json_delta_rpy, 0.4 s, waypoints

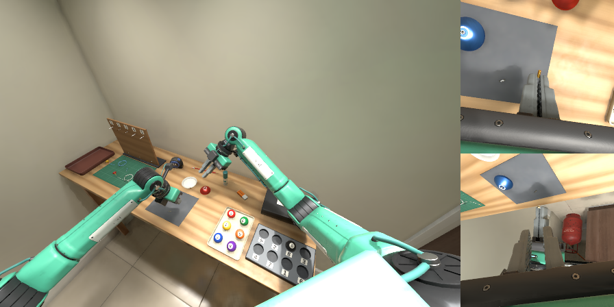R 634 -91 1002, -2 69 -72, -90 -32 -29, 16. L 614 40 894, 19 -28 -94, -69 -72 8, 3. Camera 137 -29 1506, 73 -26 -63, -34 -94 0

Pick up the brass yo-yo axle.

{"right": {"position": {"x": -0.1, "y": 4.3, "z": -1.3}}, "left": {"position": {"x": 14.1, "y": -46.4, "z": 42.1}, "rotation": {"roll": -7.4, "pitch": -24.3, "yaw": -20.2}, "grip": 0.00}}
